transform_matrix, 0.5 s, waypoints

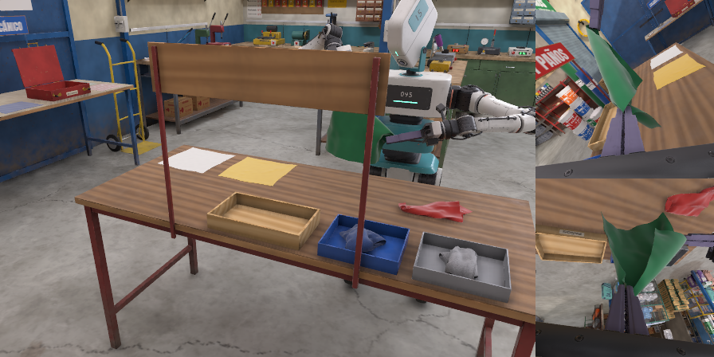R 546 -197 1233, 67 31 -67, -18 95 26, 3. L 542 5 1062, 30 -93 -23, -87 -16 -47, 2. Base. Camera 2034 208 1523, -84 -38 -39, -42 91 0
right matrix: -0.720 -0.180 0.670 0.546 0.050 0.950 0.308 -0.197 -0.692 0.255 -0.675 1.233; gripper: 0.003
left matrix: -0.400 -0.866 0.299 0.542 -0.341 -0.162 -0.926 0.005 0.850 -0.473 -0.231 1.062; gripper: 0.002
base: 0.000 0.000 0.000

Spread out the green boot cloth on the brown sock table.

right matrix: -0.763 -0.055 0.644 0.543 0.239 0.901 0.361 -0.230 -0.601 0.429 -0.674 1.212; gripper: 0.005
left matrix: -0.579 -0.769 0.270 0.541 -0.452 0.027 -0.892 -0.002 0.679 -0.638 -0.363 1.078; gripper: 0.001
